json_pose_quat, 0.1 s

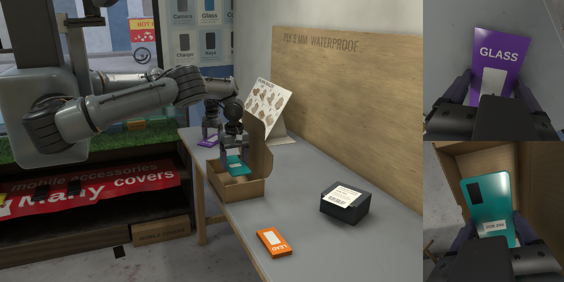R 578 -26 107, 0 0 -100, 100 2 0, 73. L 635 467 13, 0 0 -100, -64 77 0, 84. Base. Camera 211 -1048 637, 25 89 -37, 96 -28 -3
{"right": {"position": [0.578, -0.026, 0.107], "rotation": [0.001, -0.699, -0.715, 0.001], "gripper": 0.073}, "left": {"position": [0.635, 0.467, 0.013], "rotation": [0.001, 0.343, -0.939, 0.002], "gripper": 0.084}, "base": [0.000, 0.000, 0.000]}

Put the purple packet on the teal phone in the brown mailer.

{"right": {"position": [0.579, -0.003, 0.071], "rotation": [0.001, -0.699, -0.715, -0.002], "gripper": 0.063}, "left": {"position": [0.635, 0.467, 0.012], "gripper": 0.079}}
